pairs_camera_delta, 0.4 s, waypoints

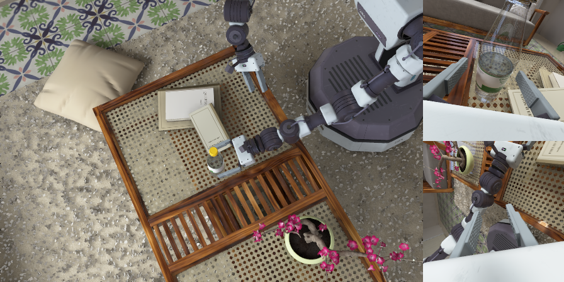R 171 -184 1772, 36 83 43, -67 -8 73, 50. L 21 82 1878, -90 39 19, -30 -87 40, 104. Camera 2193, -8 -39 -92

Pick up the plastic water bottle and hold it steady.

R: position x=+0 y=+0 z=+0 | L: position x=-23 y=+11 z=+6 rotation rx=+0.1 ry=+0.2 rz=-0.1
